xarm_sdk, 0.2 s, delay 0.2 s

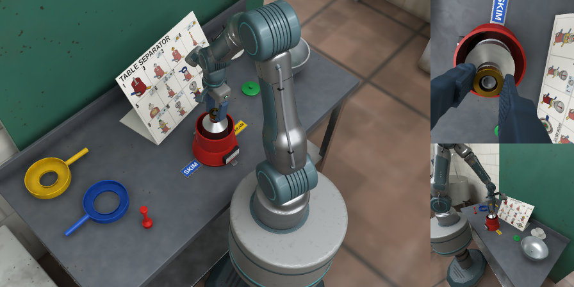R 379 -210 211, 6 -2 -100, 93 -35 6, 36. Base. Camera -122 645 1442, 28 -49 -82, -87 -49 0
arm.set_servo_cartesian([379.1, -209.9, 211.2, 176.3, -0.3, 69.5])
arm.set_gripper_position(336)
base.move(0.0, 0.0, 0.0)

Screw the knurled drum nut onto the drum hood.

arm.set_servo_cartesian([365.6, -220.4, 211.8, 175.8, -0.4, 15.8])
arm.set_gripper_position(234)
base.move(0.0, 0.1, 0.0)
